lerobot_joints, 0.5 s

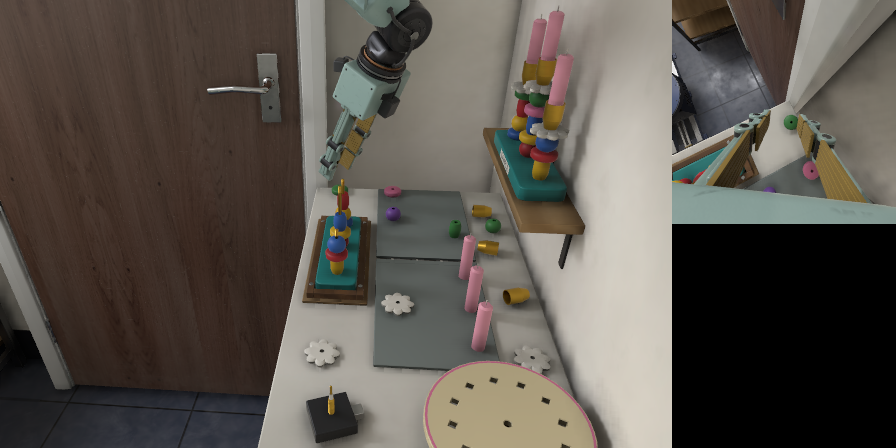R joints -45 64 63 26 61 64, 630 778 88, -34 21 -92, 56 83 -2, 55. Torso joints 158. Base. Camera 711 -254 599, -7 84 -54, 100 8 -1
{"j1.pos": -44.8, "j2.pos": 64.1, "j3.pos": 63.4, "j4.pos": 26.1, "j5.pos": 60.9, "j6.pos": 64.2, "grip.pos": 31, "t1.pos": 158.2, "forward.pos": 0.0, "left.pos": 0.0, "turn_left.pos": 0.0}

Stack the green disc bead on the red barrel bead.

{"j1.pos": -44.8, "j2.pos": 67.0, "j3.pos": 61.7, "j4.pos": 30.3, "j5.pos": 58.8, "j6.pos": 64.8, "grip.pos": 31, "t1.pos": 158.3, "forward.pos": 0.0, "left.pos": 0.0, "turn_left.pos": 0.0}
